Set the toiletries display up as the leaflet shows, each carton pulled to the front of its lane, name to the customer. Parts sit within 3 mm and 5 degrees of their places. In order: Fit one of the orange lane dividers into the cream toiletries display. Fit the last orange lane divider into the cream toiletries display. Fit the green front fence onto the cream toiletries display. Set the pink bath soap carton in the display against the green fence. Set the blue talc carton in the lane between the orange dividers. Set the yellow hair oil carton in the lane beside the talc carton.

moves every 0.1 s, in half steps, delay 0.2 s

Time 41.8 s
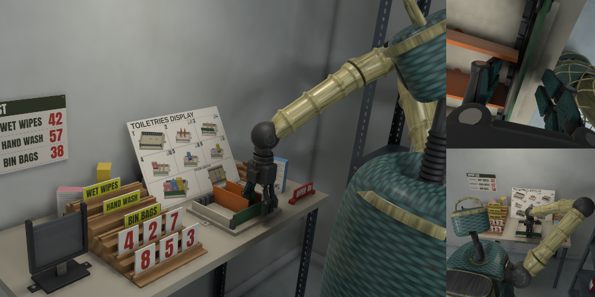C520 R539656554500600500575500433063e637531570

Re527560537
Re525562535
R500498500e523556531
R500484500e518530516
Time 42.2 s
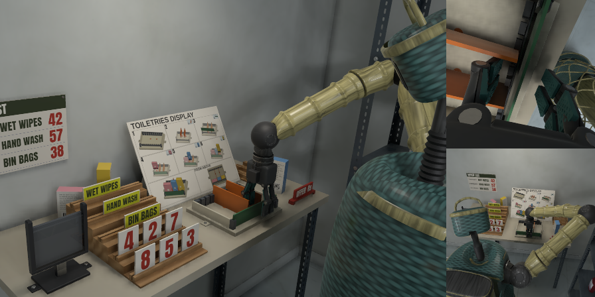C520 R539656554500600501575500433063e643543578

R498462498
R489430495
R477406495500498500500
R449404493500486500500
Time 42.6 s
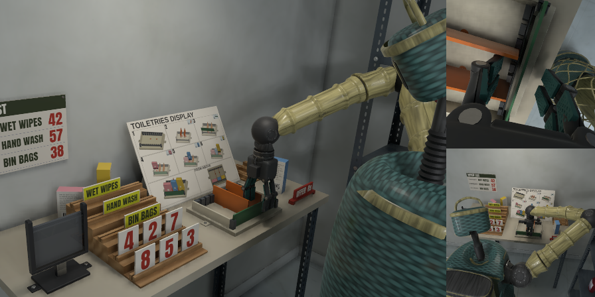C520 R539650554500600500575500433063e647550582

R420418489500472500500e438472489
R395444486500460498500
R383468486500450498500
R377484485500442500500
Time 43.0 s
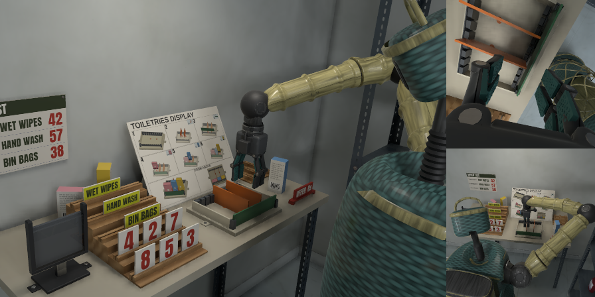C520 R526631552500600501583500444063e642542578

R374492483498438502500
R374494483500434502500
R375494485500430502500e384532492
R374494483500428502500e385538490
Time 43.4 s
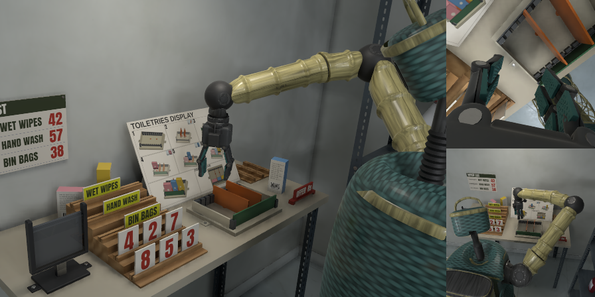C520 R500627549501600500599499485063e617542577

R377494485500426502500
R375494485500424502500
R374494483500424502500
R374494483500424502500
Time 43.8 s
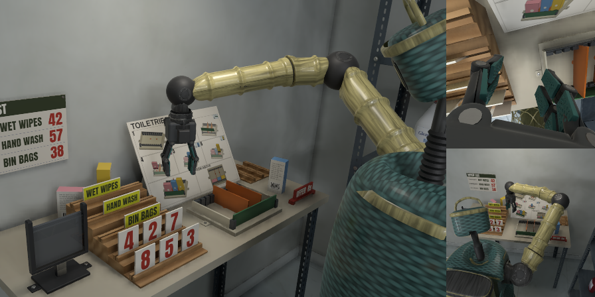C520 R473625545501600500592499538063e592549574

R374494483500424502500
R374494483502428502500
R374494483502432502500
R374494483500434502500
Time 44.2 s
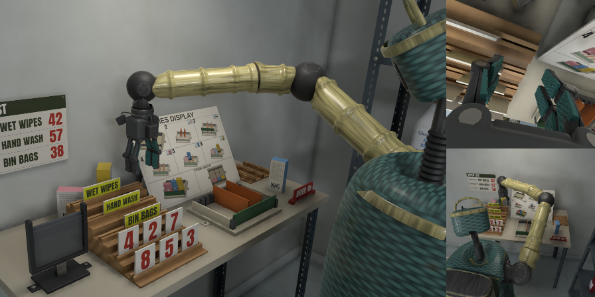C520 R447623542501600499558500582063e568558565

R377496485501438504500
R389498485503450504500
R399500486503460504500
R413504488502468502500
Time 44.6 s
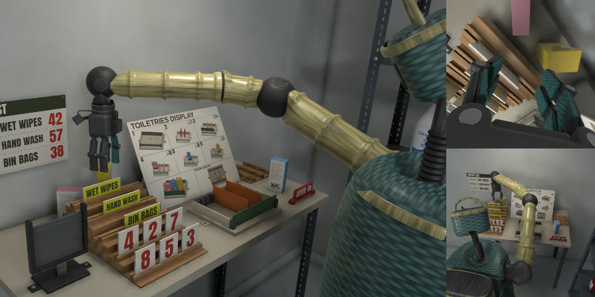C520 R420621538501600499515501599063e543567549

R436514493504478501500
R453520494504486501500
R461518497502490502500
R461520495502492502500
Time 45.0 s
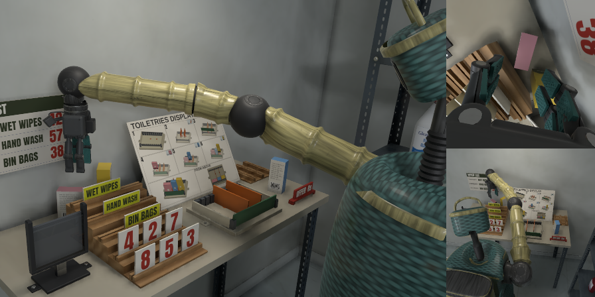C520 R404623536501600500494500600063e525577528

R471530496502494502500
R483542496
R494530503
R498514502
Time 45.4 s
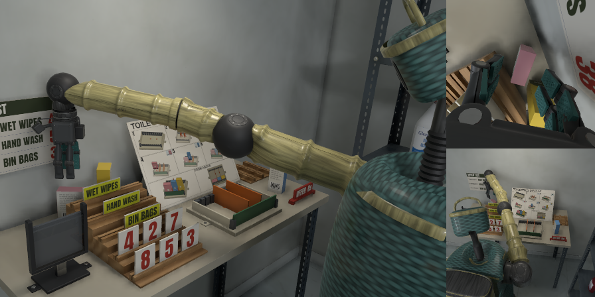C520 R398628535500600499489501599063e514586511

hold
hold
hold
hold
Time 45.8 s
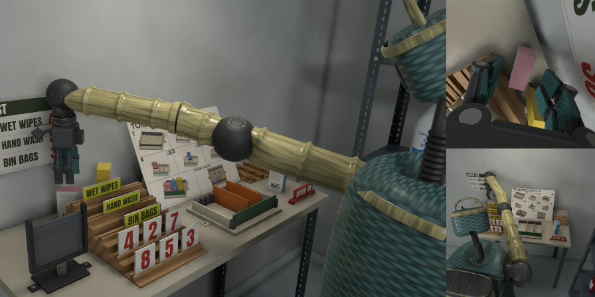C520 R397631535500600500489500599063e514588510

hold
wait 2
R511512505500500500492
R519526507
R526542511
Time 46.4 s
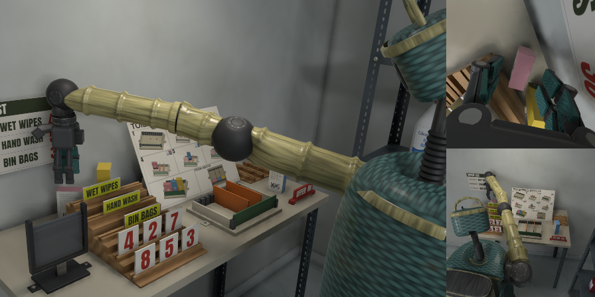C520 R397631535500600500489500599063e514588510

R521552505
R510552501
R504546501500502500500
R500536500
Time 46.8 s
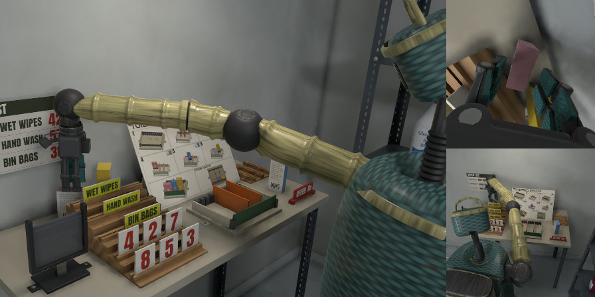C520 R401639537500600501489499599055e521587526

R500524500
R500512498
R502504500
hold
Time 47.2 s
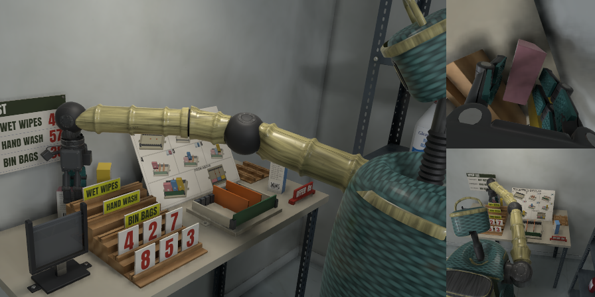C520 R402647537500600501490499599055e522590529

R500498500
hold
R500500500500500500472
R500500500
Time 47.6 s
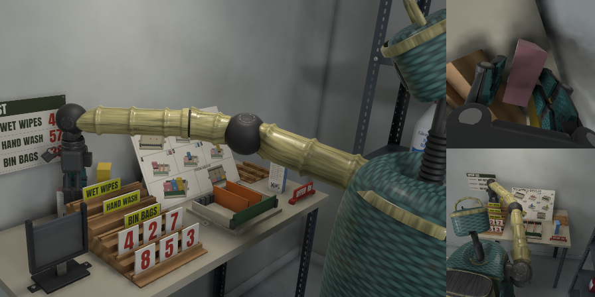C520 R402648537500600501490499599055e522590529

hold
hold
R500496500
R500484500
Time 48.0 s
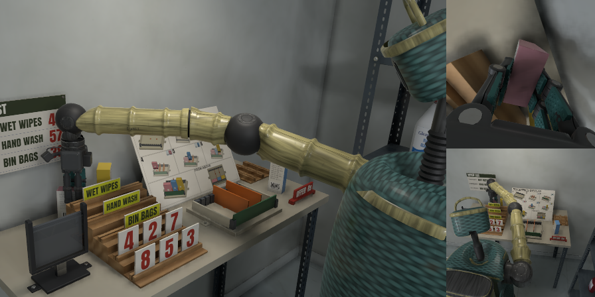C520 R402648537500600501490499599033e522590529

R500466498500500500493
R502440498500500500504
R502416500
R500394500
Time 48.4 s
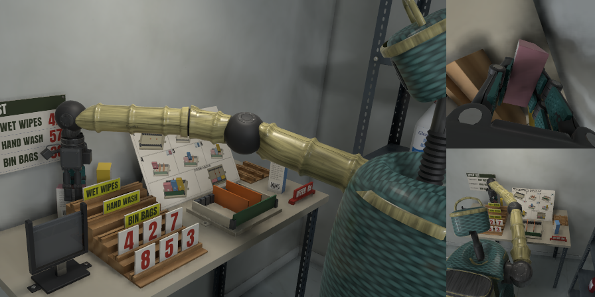C520 R402645537500600501490500599033e522589528

R504384497
R514380498500508500500
R529388502500516500500
R551414505500528500500
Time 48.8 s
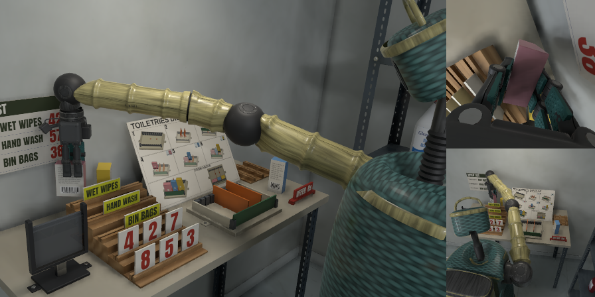C520 R402624537500600500490500599033e521580522

R569442504500536500500
R586466506498546500500
R600488506496556501500e602458611
R610504507498564500500
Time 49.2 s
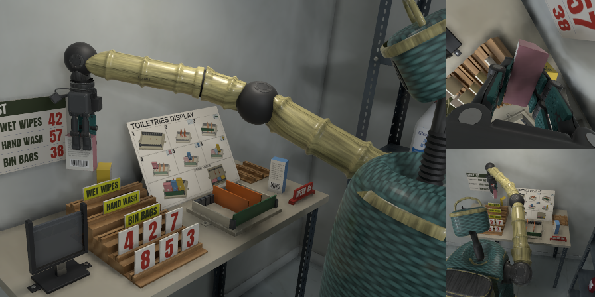C520 R412605537500600502509498600033e531566532

R618510510498574498500
R622514507496582499500
R622514505498586498500
R622516507498586498500
